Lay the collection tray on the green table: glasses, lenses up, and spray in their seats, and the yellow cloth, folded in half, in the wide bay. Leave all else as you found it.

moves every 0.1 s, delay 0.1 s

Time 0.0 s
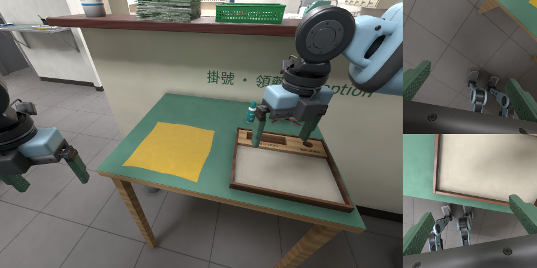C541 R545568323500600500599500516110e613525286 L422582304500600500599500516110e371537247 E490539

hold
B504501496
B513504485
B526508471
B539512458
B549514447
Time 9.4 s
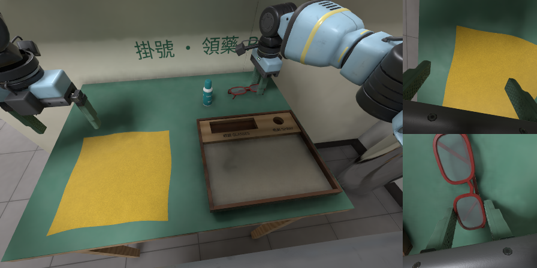C554 R550599374500600500481500598042e579541302 L427577311500600500599500511110e373532256 E493553

R500494499
R498489495
R496485490
R492481482501501500500e521486495
R489482473e525486494
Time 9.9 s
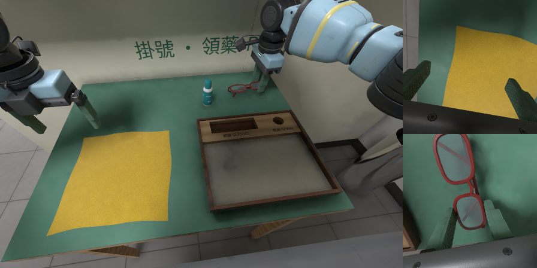C554 R548594371500600500481500598041e582539302 L427577311500600500599500510110e373532256 E493553

R486485465500502500500e526490492
R483489460e523491492
R482493457499502501500
R481496454499502501500
R481499454499502500500
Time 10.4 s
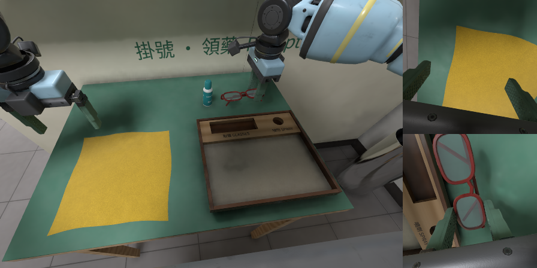C554 R539588348500600501485499599041e598534297 L427578311500600500599500510110e373533256 E493553

R481502457500502500500
R485505465500502500500
R490506475e502498499
R494506486e500499500
R497505495
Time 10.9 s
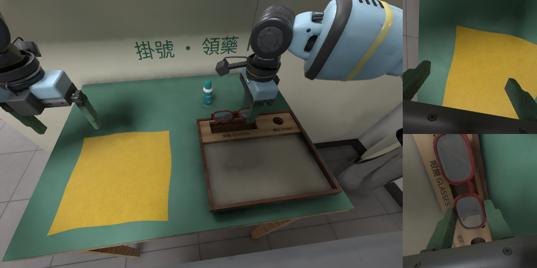C554 R532590333501600501487499599041e601534295 L427578311500600500599500511110e373532256 E493553

R499503499499500501500
hold
hold
R500501500500501500500
hold
R501503500500501500500
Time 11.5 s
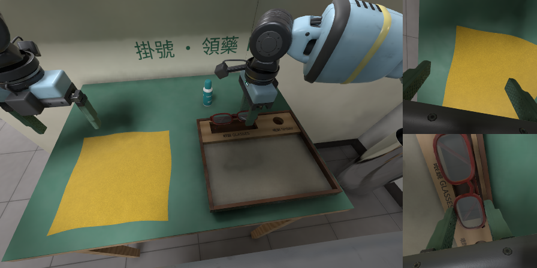C554 R532591332500600500488500599041e601534295 L427578311500600500599500511110e373533256 E493553

R502505500500501500500
R501506500
R500507501
R500507501
R500507500
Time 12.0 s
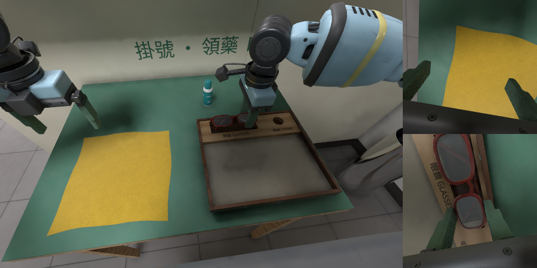C554 R532594332500600500489500599041e601536295 L427578311500600500599500511110e373533256 E493553

R500507500
R500507500
R500506500
hold
R500501500
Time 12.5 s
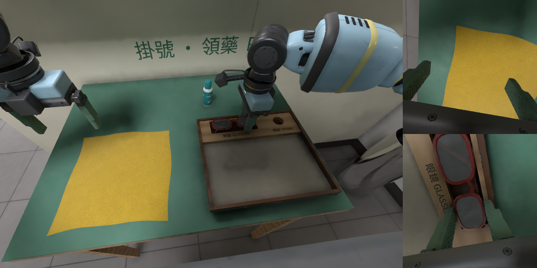C554 R532597332500600500489500599041e601538295 L427578311500600500599500511110e373533256 E493553

hold
hold
R500500500500501500517
hold
hold
hold
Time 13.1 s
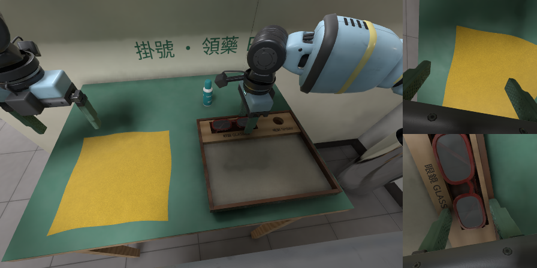C554 R532598332500600500490500600058e601538295 L427578311500600500599500511110e373533256 E493553

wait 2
R500496500
R500490500
R498484502500501501500
R495481506501504502500
R490481511502508504500e496489501
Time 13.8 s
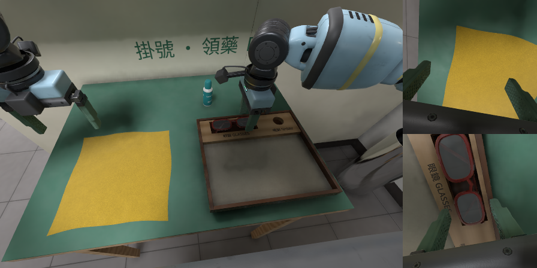C554 R532594332499600500491500600058e601536295 L427578311500600500599500511110e373533256 E493553

R486483516503511506500
R483486519503513508500
R482488521503515509500
R481489522503515510500
R481489522502515510500
